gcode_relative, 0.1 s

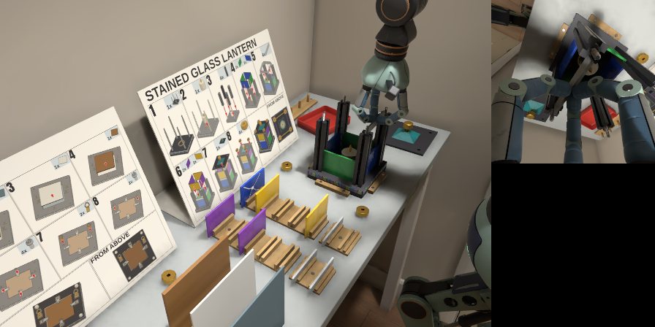R 286 -43 939, 5 -2 -100, 98 -17 6, 2, tips 0 -11 133, 6 5 132, -6 4 132. Base. Camera 158 774 1396, 39 -71 -58, -89 -46 -3

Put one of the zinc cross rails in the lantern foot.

G91 G1 X0.0 Y0.0 Z0.0 A0.0 B0.0 C0.0 S0.0
